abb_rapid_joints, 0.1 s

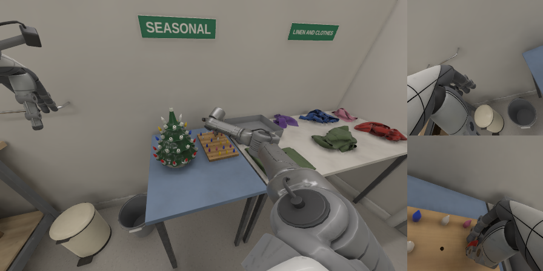R joints 48 58 -44 59 40 -65 64, 750 -646 46, 0 0 -100, 64 -77 0, 4, tips 17 42 133, 26 62 135, 7 61 134, -11 44 66. L joints 104 51 -58 87 -102 96 -123, 629 72 443, 0 0 -100, -100 0 0, 104, tips 9 10 133, 25 -112 135, 6 -113 135, -11 -113 131. Torso joints 672. Base. Head -37 33. Camera 128 -56 590, 66 -51 -55, -61 -80 0
T_ROB_R: MoveAbsJ [47.8,58.3,-43.7,59.3,40.4,-65.5,64.5], vmax, fine, tool0;
T_ROB_R: g_MoveTo 4.0;
T_ROB_R: Set_thumb [17.1,41.5,133.4];
T_ROB_R: Set_index [25.5,62.4,135.1];
T_ROB_R: Set_middle [6.8,61.0,134.0];
T_ROB_R: Set_ring [-10.6,43.7,65.7];
T_ROB_L: MoveAbsJ [104.5,51.0,-58.3,86.6,-101.8,95.9,-123.3], vmax, fine, tool0;
T_ROB_L: g_MoveTo 103.7;
T_ROB_L: Set_thumb [8.8,9.9,133.1];
T_ROB_L: Set_index [24.9,-112.5,134.8];
T_ROB_L: Set_middle [6.5,-112.6,135.3];
T_ROB_L: Set_ring [-11.4,-113.2,131.3];
Set_torso [671.6];
Set_base [0.0,0.0,0.0];
Set_head [-37.3,32.9];

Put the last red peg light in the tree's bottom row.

T_ROB_R: MoveAbsJ [48.1,60.7,-42.0,63.9,41.1,-69.0,64.8], vmax, fine, tool0;
T_ROB_R: g_MoveTo 0.0;
T_ROB_R: Set_thumb [17.1,54.6,129.3];
T_ROB_R: Set_index [23.7,53.6,132.1];
T_ROB_R: Set_middle [6.6,56.5,132.0];
T_ROB_R: Set_ring [-10.6,44.7,62.7];
T_ROB_L: MoveAbsJ [104.5,51.0,-58.3,86.7,-101.8,95.9,-123.2], vmax, fine, tool0;
Set_base [0.1,0.0,0.0];
